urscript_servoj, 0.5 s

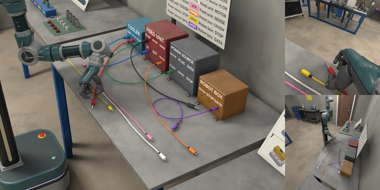R joints 3 1 35 97 136 110 -47, 266 -476 35, 6 -41 -91, -99 -15 0, 20, tips 17 23 106, 17 71 107, 6 44 74, -10 40 66, -21 39 60. Torso joints 808. Base. Camera -222 -1772 989, 40 72 -57, 87 -49 0
servoj([0.0466, 0.0241, 0.6024, 1.7001, 2.3692, 1.9188, -0.8159])
rq_move(202)
set_thumb([0.017, 0.023, 0.106])
set_index([0.017, 0.071, 0.107])
set_middle([0.006, 0.044, 0.074])
set_ring([-0.010, 0.040, 0.066])
set_little([-0.021, 0.039, 0.060])
set_torso([0.808])
set_base([0.000, 0.000, 0.0000])

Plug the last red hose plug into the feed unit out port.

servoj([0.0240, 0.0239, 0.6042, 1.6570, 2.4078, 1.8659, -0.7739])
rq_move(198)
set_thumb([0.017, 0.022, 0.106])
set_index([0.016, 0.072, 0.107])
set_base([0.000, 0.000, -0.0002])
